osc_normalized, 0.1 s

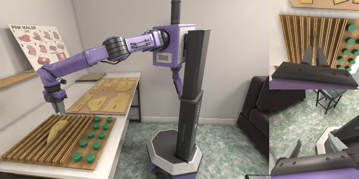R -79 -293 466, -65 14 -75, -1 98 19, 94. L 359 733 930, 6 2 -100, -92 -39 -7, 20. Base. Camera -329 927 1286, 58 -70 -41, -79 -62 -7

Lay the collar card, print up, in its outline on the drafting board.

[0.000, 0.000, 0.000, 0.000, 0.000, 0.000, -1.00, -0.021, 0.030, -0.028, -0.011, 0.015, 0.015, 0.57, 0.000, 0.000, 0.000]
